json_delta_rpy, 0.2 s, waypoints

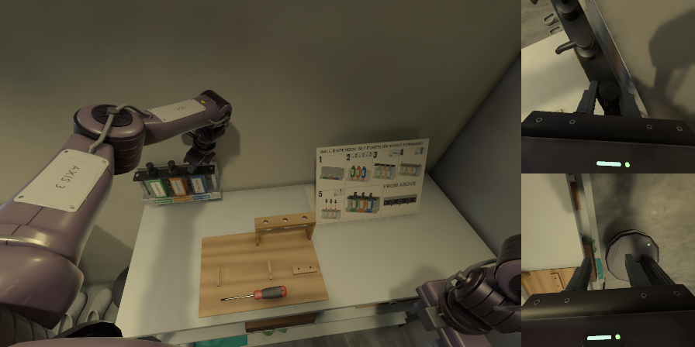R 325 -278 230, 2 -4 -100, -92 -38 0, 50. L 631 408 220, 6 47 -88, 99 -12 0, 31. Base. Head 16 47. Camera 134 21 810, 65 19 -73, 28 -96 0

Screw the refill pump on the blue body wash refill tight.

{"right": {"position": {"x": 0.3, "y": -0.7, "z": -0.2}}, "left": {"position": {"x": -1.3, "y": -0.1, "z": -1.2}, "rotation": {"roll": 0.0, "pitch": 0.1, "yaw": -12.3}, "grip": 0.24}}
